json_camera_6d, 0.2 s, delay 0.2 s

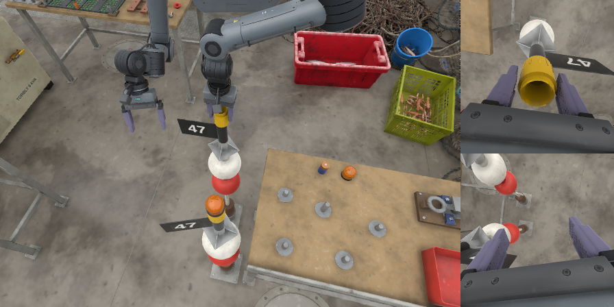R -276 -91 870, 6 83 56, -100 9 -3, 94. L -31 -133 890, 1 51 86, -97 -20 13, 59. Base. Camera 1808, -1 -51 -86
{"right": {"position": [-0.276, -0.091, 0.870], "rotation": [0.080, 0.553, -0.829, -0.995, 0.093, -0.034], "gripper": 0.094}, "left": {"position": [-0.031, -0.133, 0.890], "rotation": [-0.235, 0.837, -0.495, -0.972, -0.196, 0.129], "gripper": 0.059}, "base": [0.000, 0.000, 0.000]}

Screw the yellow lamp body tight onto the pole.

{"right": {"position": [-0.276, -0.091, 0.870], "rotation": [0.080, 0.554, -0.829, -0.995, 0.093, -0.034], "gripper": 0.094}, "left": {"position": [-0.030, -0.133, 0.889], "rotation": [0.611, 0.675, -0.414, -0.792, 0.529, -0.305], "gripper": 0.059}, "base": [0.000, 0.000, 0.000]}
